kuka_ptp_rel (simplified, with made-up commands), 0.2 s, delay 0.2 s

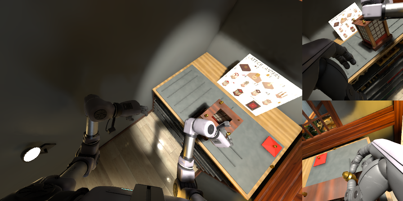R joints -8 -8 116 -65 -106 157, 306 -409 264, 47 -67 -58, -88 -43 -21, 5, tips 15 30 108, 22 56 110, 5 45 63, -12 42 56, -28 39 51. L joints 4 14 131 -124 100 153, 330 89 323, -5 -18 -98, -51 85 -13, 63, tips 15 -7 124, 24 -86 126, 5 -86 126, -11 -40 66, -27 -38 59. Torso joints 642. Base. Camera 215 7 879, 36 5 -93, 13 -99 0

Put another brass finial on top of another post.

R: GRIP(0.0)
L: GRIP(63.5)
